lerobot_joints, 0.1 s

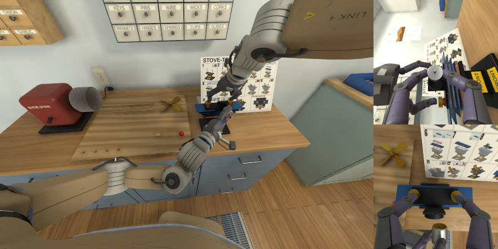R joints 125 -5 -127 72 -48 19 -113, 557 -46 181, 45 14 -88, 30 -96 0, 79, tips 0 -48 146, 0 48 147. L joints 38 2 -80 101 52 -38 10, 483 -77 166, 88 -47 0, 0 1 -100, 25, tips 0 20 145, 0 -21 147. Torso joints 515. Base. Head 11 47. Camera 99 14 490, 67 13 -73, 18 -98 0
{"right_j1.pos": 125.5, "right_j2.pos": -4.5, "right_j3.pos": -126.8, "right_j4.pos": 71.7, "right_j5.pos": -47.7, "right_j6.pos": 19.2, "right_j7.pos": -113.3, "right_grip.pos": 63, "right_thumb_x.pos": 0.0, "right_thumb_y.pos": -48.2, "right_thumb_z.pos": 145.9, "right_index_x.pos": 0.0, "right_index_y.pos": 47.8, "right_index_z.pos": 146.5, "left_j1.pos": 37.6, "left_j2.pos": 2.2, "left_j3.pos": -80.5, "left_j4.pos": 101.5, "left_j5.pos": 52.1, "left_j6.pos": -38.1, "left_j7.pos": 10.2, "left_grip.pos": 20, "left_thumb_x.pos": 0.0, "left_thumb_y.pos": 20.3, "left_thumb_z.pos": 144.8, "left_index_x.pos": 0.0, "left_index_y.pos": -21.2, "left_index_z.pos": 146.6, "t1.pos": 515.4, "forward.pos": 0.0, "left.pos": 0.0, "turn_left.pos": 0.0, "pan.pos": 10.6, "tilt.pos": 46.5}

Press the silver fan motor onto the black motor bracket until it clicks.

{"right_j1.pos": 124.7, "right_j2.pos": -4.5, "right_j3.pos": -127.0, "right_j4.pos": 71.9, "right_j5.pos": -47.4, "right_j6.pos": 18.3, "right_j7.pos": -113.2, "right_grip.pos": 63, "right_thumb_x.pos": 0.0, "right_thumb_y.pos": -47.7, "right_thumb_z.pos": 145.9, "right_index_x.pos": 0.0, "right_index_y.pos": 47.6, "right_index_z.pos": 146.2, "left_j1.pos": 37.8, "left_j2.pos": 5.0, "left_j3.pos": -79.2, "left_j4.pos": 103.0, "left_j5.pos": 49.8, "left_j6.pos": -37.8, "left_j7.pos": 12.6, "left_grip.pos": 8, "left_thumb_x.pos": 0.0, "left_thumb_y.pos": -0.8, "left_thumb_z.pos": 135.7, "left_index_x.pos": 0.0, "left_index_y.pos": 13.7, "left_index_z.pos": 128.7, "t1.pos": 515.4, "forward.pos": 0.1, "left.pos": 0.2, "turn_left.pos": 0.0, "pan.pos": 10.6, "tilt.pos": 46.5}
